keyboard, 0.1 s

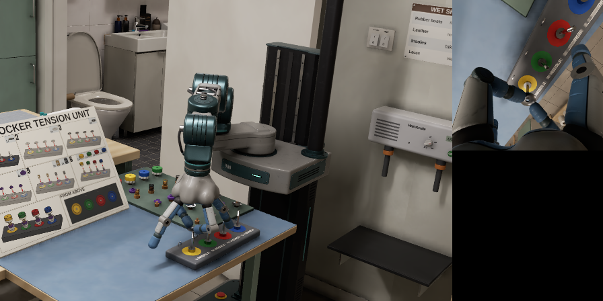R -23 658 1368, 1 100 0, 61 0 -79, 17, tips 0 -18 127, 109 0 149, 0 18 127, -109 0 149. Base. Camera 722, 3 31 95, 100 -9 0

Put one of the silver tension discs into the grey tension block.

> a1 f1 w1 q1 x3
